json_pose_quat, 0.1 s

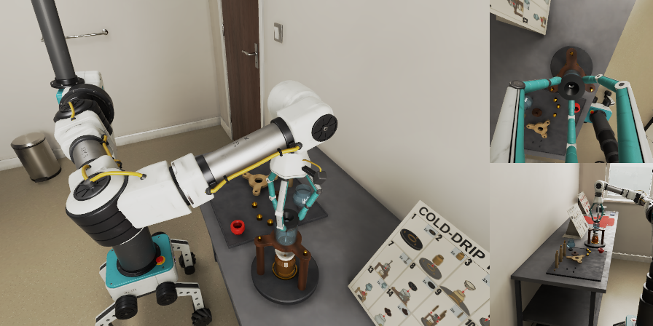R 470 -540 986, 0 0 -100, -97 25 0, 49, tips 0 -29 199, 27 16 199, -28 17 199. Base. Camera 230 -982 1497, 25 78 -57, 94 -34 -5
{"arm": {"position": [0.470, -0.540, 0.986], "rotation": [0.000, -0.614, 0.789, 0.000], "gripper": 0.049, "thumb": [0.000, -0.029, 0.199], "index": [0.027, 0.016, 0.199], "middle": [-0.028, 0.017, 0.199]}, "base": [0.000, 0.000, 0.000]}

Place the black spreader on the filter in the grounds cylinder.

{"arm": {"position": [0.471, -0.539, 0.984], "gripper": 0.034, "thumb": [0.000, -0.010, 0.193], "index": [0.001, 0.002, 0.191], "middle": [-0.002, 0.001, 0.190]}}
